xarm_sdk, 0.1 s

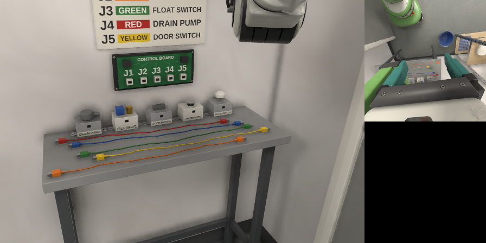R 377 284 1381, 0 0 -100, 0 100 0, 94. Base. Camera -114 374 1371, 82 -39 -42, -43 -90 2
arm.set_servo_cartesian([376.5, 284.3, 1380.6, -180.0, 0.2, -179.9])
arm.set_gripper_position(850)
base.move(0.0, 0.0, 0.0)

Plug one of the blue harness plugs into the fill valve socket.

arm.set_servo_cartesian([377.7, 284.8, 1380.1, -180.0, 0.1, -179.9])
base.move(24.1, 7.3, -1.4)
